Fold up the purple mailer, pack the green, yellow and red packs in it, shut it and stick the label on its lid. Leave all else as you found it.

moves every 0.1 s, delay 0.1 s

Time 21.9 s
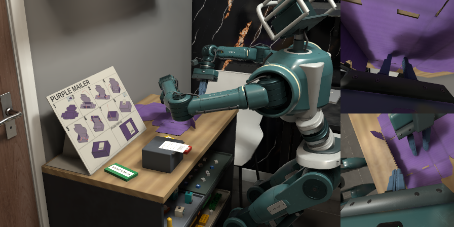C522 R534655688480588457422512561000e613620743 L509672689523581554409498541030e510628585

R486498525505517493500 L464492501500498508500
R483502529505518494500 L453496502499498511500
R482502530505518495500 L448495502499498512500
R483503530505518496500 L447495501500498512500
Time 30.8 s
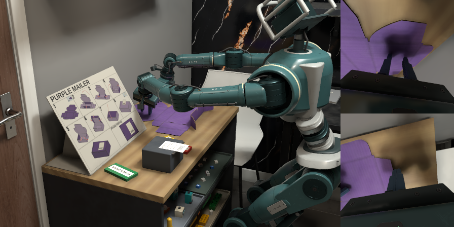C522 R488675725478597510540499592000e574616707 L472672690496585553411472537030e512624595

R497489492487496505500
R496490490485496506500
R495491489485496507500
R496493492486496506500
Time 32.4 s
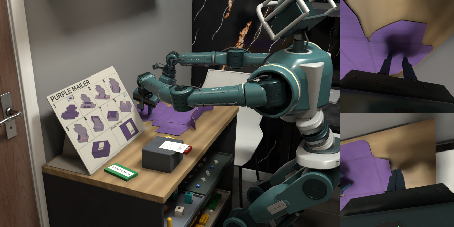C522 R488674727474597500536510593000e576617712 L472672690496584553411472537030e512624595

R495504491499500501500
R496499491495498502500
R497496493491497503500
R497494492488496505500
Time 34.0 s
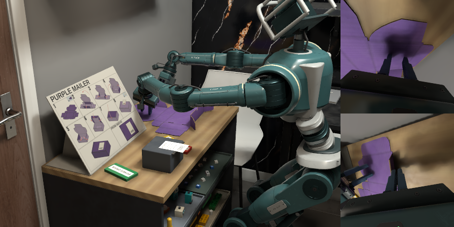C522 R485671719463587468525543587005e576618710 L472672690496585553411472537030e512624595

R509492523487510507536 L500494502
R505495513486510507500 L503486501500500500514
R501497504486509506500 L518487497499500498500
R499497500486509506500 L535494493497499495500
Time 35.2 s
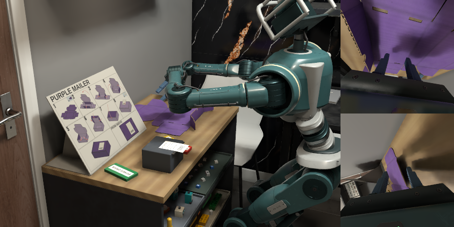C522 R486668724431550448534586538050e593635727 L512667682512590542408495538044e509620584

L515517497
L505517499
L500511500
hold
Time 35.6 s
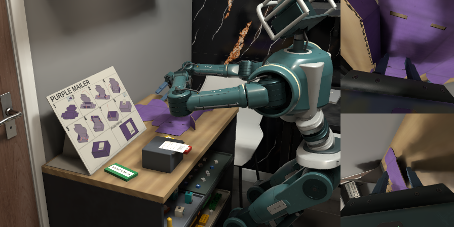C522 R485669724431550448534586538050e593635726 L520673681516590540407500538044e509623583

hold
hold
R495500489 L500501500
R490500478500499500500 L500502500
R486499469501494500500
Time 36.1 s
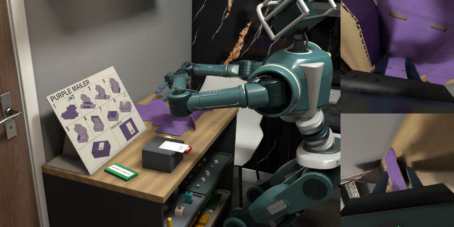C522 R485669722431550448534586538050e593636726 L520674681516590540408500538044e509624583

R487497468502490501500
R492496475505487504500
R499496485508486507500
R503497492509486508500
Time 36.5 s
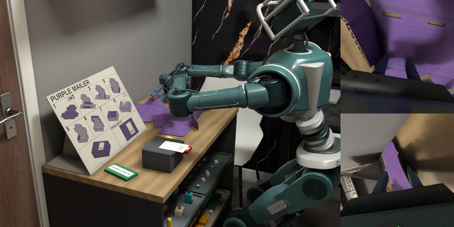C522 R480668711436551442528585544050e585633719 L520674681516590540407500538044e509624583

R504497493509485508500
R505494493509485509500
R508493494509486509500
R510491495508486509500
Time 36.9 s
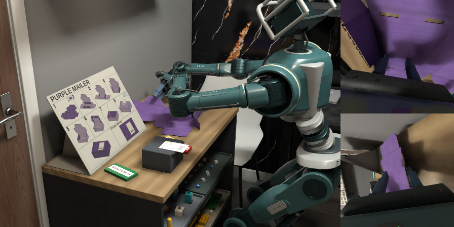C522 R481666706444552435503580561050e582630717 L520674681516590540407500538043e509624583

R511490496508486509500
R511490496508486509500
R512491495508485509500
R513492495507485509500
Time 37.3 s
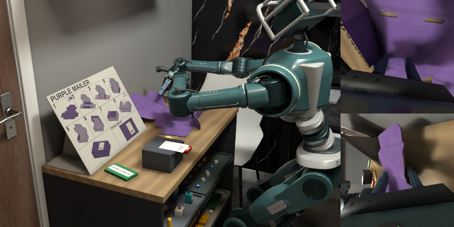C522 R486662705450553431479570569051e584630719 L520674681516590540408500538043e509624583

R514493495506485510500
R515494495506485510500
R515496495506485510500
R516497494506485510500
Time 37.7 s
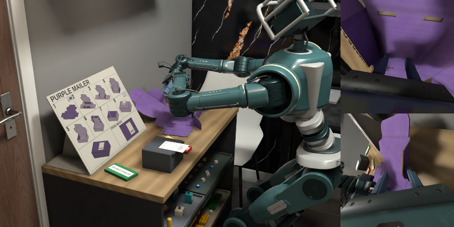C522 R491659703457554427454557569051e587630722 L520674681516590540408500538043e509624583

R516497495506486510500
R516498495506486511500
R516500495506486511500
R515502497506486511500
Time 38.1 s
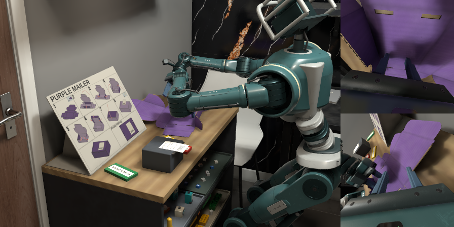C522 R498657701464555424432541561050e590631726 L520674681516590540408500538044e509624583

R515502497506487512500
R516503496506487512500
R516504497506487512500
R516506496505487513500
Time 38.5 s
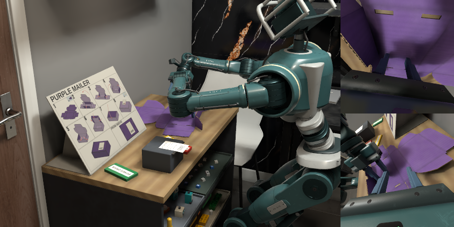C522 R504658699469556423418524551050e595634729 L520674681516590540408500538044e509624583

R516511497505488512484
R511521498504490509500
R506530499503493505500
R501531500501497502500
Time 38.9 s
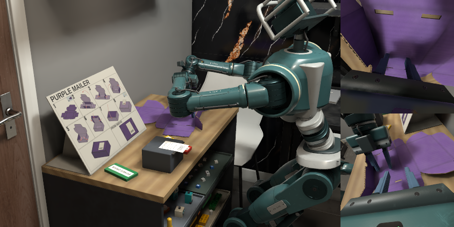C522 R511661698472557423407504536041e600638731 L520674681516590540408500538044e509624583

R499525501
R499515501500500500500
hold
hold
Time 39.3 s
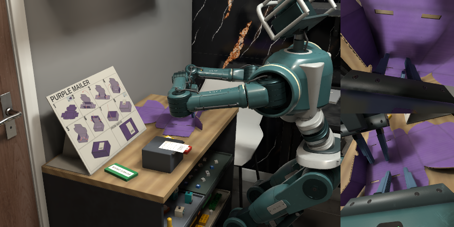C522 R512673698474557422405500532034e600642728 L520674681516590540408500538044e509624583

hold
R492500503499504497466
R486500506498507495500
R489499504499506496500
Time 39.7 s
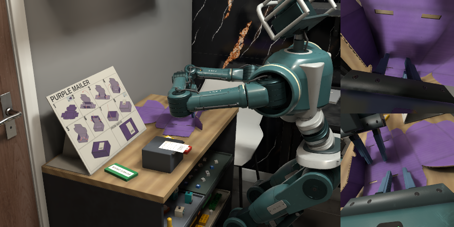C522 R509674699472557423407503536025e599642728 L520674681516590540408500538044e509624583

R496500502
R499502501500500500500
R500503500
R500502500
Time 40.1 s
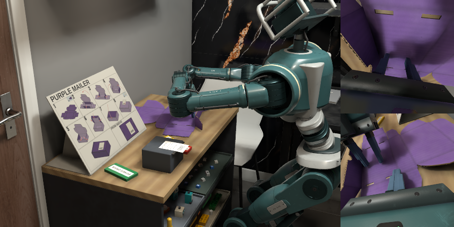C522 R508674700471558423408505539000e596640727 L520674681516590540408500538044e509624583

hold
hold
hold
R500493503498506496540 L500500500
R500487507496512492540 L501499501e499495499
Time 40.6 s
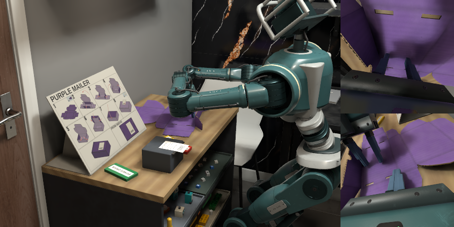C522 R508674700471557423408505539000e596641727 L520674681516590540408500538044e509624583

R501485510495515490540 L502498501500501500500
R500487511495514490540 L503499501500503500500
R500489513495514490532 L503500501500505500500
R499491515494514490500 L504500502500506500500
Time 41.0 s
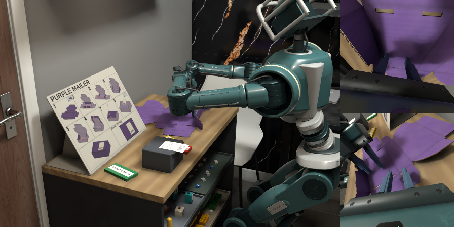C522 R508668704464557426421523556032e600640730 L521673681517590539409500541044e509623584

R498493517494514490500 L505500502500506500500
R498495518494514490500 L505500502500506500500
R498496518493514491500 L504500502500506500500
R498496519493514491500 L504500502500506500500
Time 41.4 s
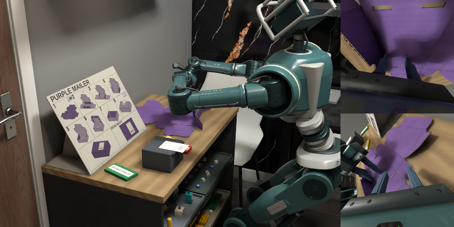C522 R507665711457556429439539568050e603638733 L523673682521590538413499549044e509623586

R497497519492514491500 L504500501500505500500
R497497518492513491500 L503500501500504500500
R497497516492513492500
R496497514492513492500
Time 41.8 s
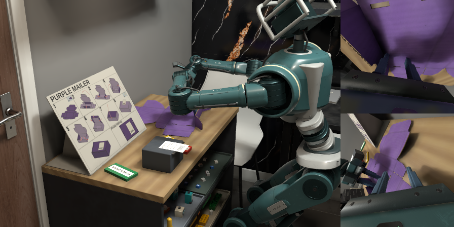C522 R506664720451554432459555573050e604636734 L524673683523590536417499555044e510623587

R495499512492513491500 L500502499
R493500509491513490500 L499504499
R492501506491512490500 L499503500
R492502505491512491500
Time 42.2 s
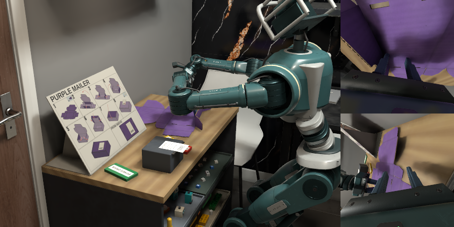C522 R503663724445553435482569571050e604635734 L524674682523590536417499555044e510624587

R491502503491512491500
R491503502491512491500
R490503502490512491500
R490503502490512491500
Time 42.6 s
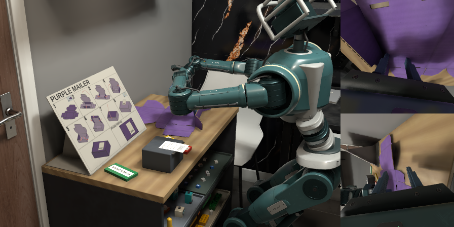C522 R500664725441552438505579561050e602635733 L524674682523590536417499555044e510624587

R490503501490512491500
R490505499490511492500
R490509496492509493500
R490511493494507495500
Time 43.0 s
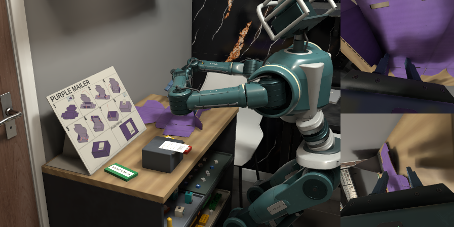C522 R495666725438550440524585546050e600635732 L524674682523590536417500555044e510624587

R494507494
R498503498499501499500
hold
hold
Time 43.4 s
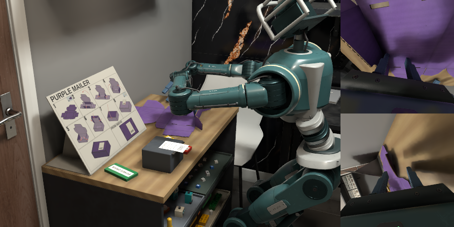C522 R493669724437550441530586541050e598636730 L524674682523590536417500555044e510624587

L499493500
R497500498500501500500 L499485500500499500500
R487500489500506500500 L498486498500493500500
R475500479500511500500 L496493496500487500500
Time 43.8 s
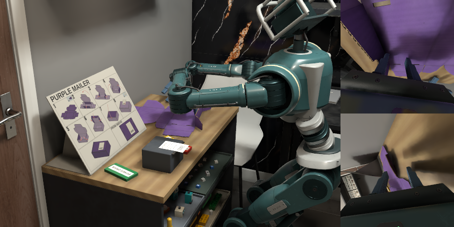C522 R492669723436550442531586541050e598636730 L524670682523590536415500553044e509622587

R473501474500511500500 L494497495500484500500
R477500474500509501500 L494499494500484500500
R486501478 L494503494500486500500
R493499480501501501500 L495508495500488500500
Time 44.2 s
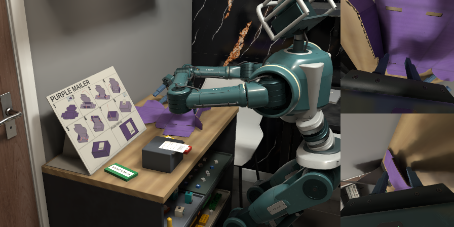C522 R482669712428550452536586536050e595638727 L521669680514590541406500533044e509620583

R499493486504495502500 L497513497500493500500
R504486492508489504500 L499514498
R507483494509486506500 L499510499
R509483495509485506500
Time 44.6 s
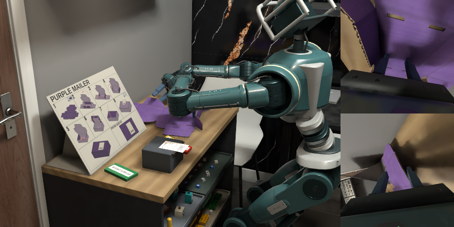C522 R482665707431551449528584546051e594637727 L520674679510590542403500524044e509622581

R510483496509485506500
R511483496508485506500
R513484495507486507500
R515484495508485507500
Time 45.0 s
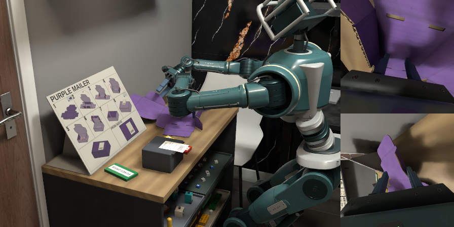C522 R486659705437552442511580559051e594634728 L520674679510590542403500524044e509623580

R518486495508485507500
R518488495507486507500 L500502500
R518490495506486507500
R515493497506489506500
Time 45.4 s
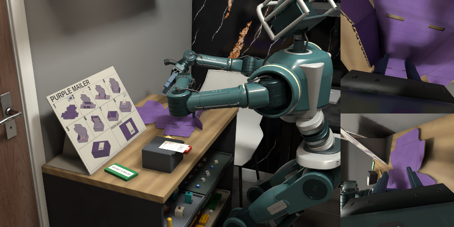C522 R493652703445552435488572568050e597632731 L520674679510590542403500524044e509623580

R498503501501499501500
R481514505496509496500
R475520506494514494500
R478520506493515493500
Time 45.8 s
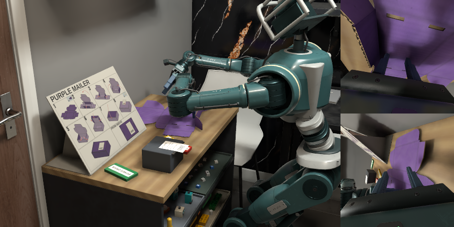C522 R491654703444552436487571569050e596632730 L520674679510590542403500524044e509623580

R481520506492515493500
R484520505492515494500
R487520504492515494500
R489518503493514494500
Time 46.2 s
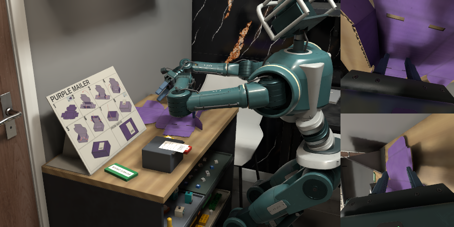C522 R484663706436551443509579560050e593635726 L520674679510590542403500524044e509623580

R494512502495509496500
R498505501
hold
hold
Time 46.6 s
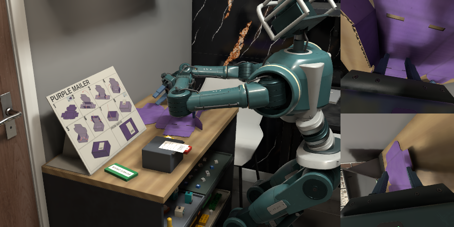C522 R482667706433551446519582554050e593637725 L520674679510590542403500524044e509623580

R500495505497504495500
R501491511493508491500
R503492518492508491500
R505498522494507492500
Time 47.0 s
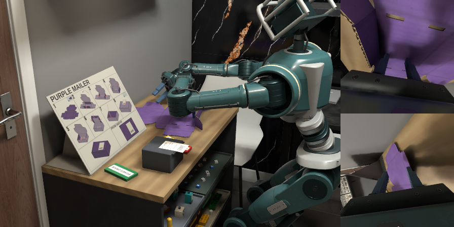C522 R482665709433553448530583547050e592635726 L520674679510590542403500524044e509623580

R503506517497504496500
R501515509
R500513502
hold
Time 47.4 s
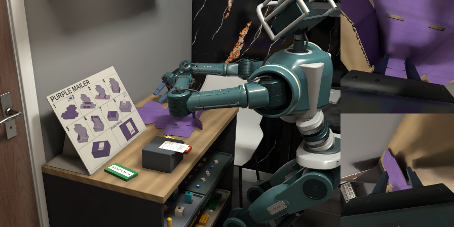C522 R483668715434555449537583541050e592634726 L520674679510590542403500524044e509623580

R500500500500500500500
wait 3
R499502501506496502482
R498503502512492504500
R497504502514490504500
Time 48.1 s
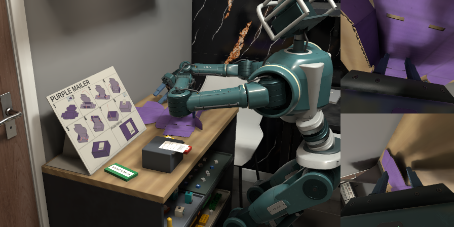C522 R483669715434556449535582545047e592634726 L520674679510590542403500524044e509623580

R498504502514490504500
R498504499514490505500
R497504497512491504500
R496503490507494502500
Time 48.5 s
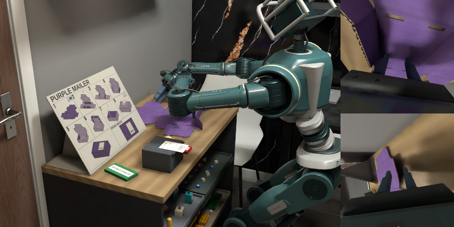C522 R482671716438562452521572566032e589632724 L520674679510590542403500524044e509623580

R495502484503498501500
R496501484
R497501487
R498500492
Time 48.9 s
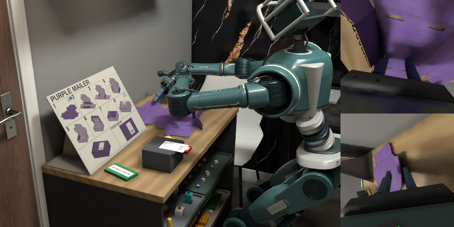C522 R480671710439563453516568571032e588632722 L520674679510590542403500524044e509623580

hold
hold
R500500501500500500468
hold
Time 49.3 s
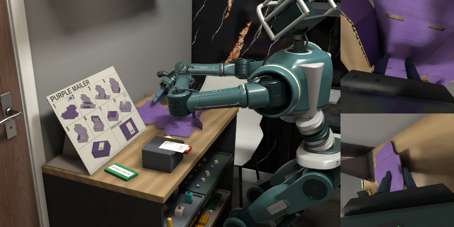C522 R480671708439563453516568571032e588633722 L520674679510590542403500524044e509623580

hold
hold
hold
hold
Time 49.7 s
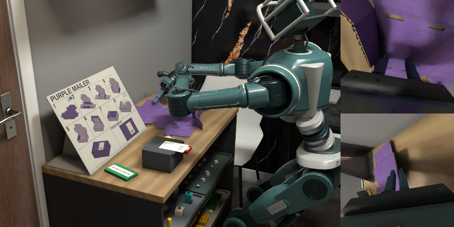C522 R480671708439563453516568571006e588632722 L520674679510590542403500524044e509623580

hold
hold
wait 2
R502492499501500505500
R504484498502500511500
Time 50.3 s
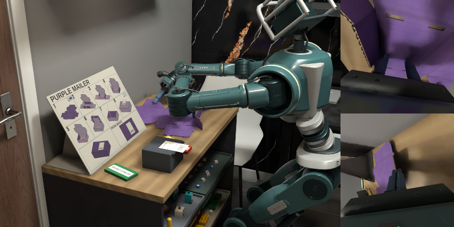C522 R480671708439563453515568572002e588632722 L520674679510590542403500524044e509623580

R507480497503500515500
R509480496503500517500
R511481496502499517500
R512482495502499516500
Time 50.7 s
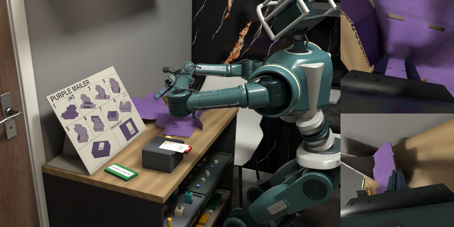C522 R483664708426551457501565576002e598637730 L520673679510590542403500525043e509622580

R513483494503498516500
R515484493503498516500
R516486492502498516500
R517487492502497516500
